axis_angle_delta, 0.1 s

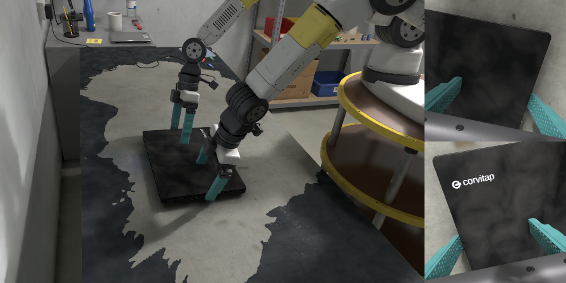R 753 -214 737, 19 24 -95, -5 97 23, 110. L 733 14 739, 21 -24 -95, 6 97 -23, 110. Camera 989 710 1323, -30 -79 -54, -95 30 9

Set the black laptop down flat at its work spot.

right position: -0.1 2.5 -0.6; rotation: 0.96 0.02 0.27 3.8
left position: -0.3 -2.4 -0.6; rotation: -0.92 0.05 -0.39 3.9
